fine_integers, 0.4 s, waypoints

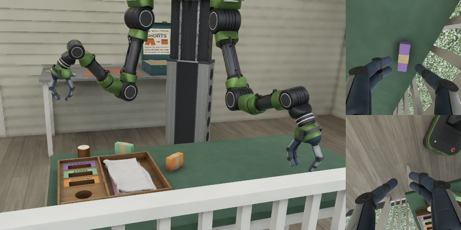R 425 -449 205, 0 0 -100, -45 89 -1, 23, tips 0 -20 145, 12 19 147, -12 19 147. L 504 633 102, 0 0 -100, 55 83 0, 46, tips 0 32 146, 12 -31 147, -12 -31 147. Base. Camera 1646 584 575, -90 -35 -28, -37 93 3
42471,-44939,20474,-7237,30547,-76,2269,0,-2043,14543,1152,1939,14658,-1151,1933,14658,50401,63254,10218,-9101,-30061,-31,4582,0,3221,14566,1151,-3078,14677,-1151,-3063,14670,0,0,0

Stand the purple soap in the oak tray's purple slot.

42444,-45029,20428,-7237,30546,-63,2247,0,-2018,14536,1152,1928,14663,-1152,1903,14651,50410,63305,4830,-9357,-29971,-22,4584,0,3236,14566,1152,-3065,14671,-1151,-3072,14664,4,0,-5
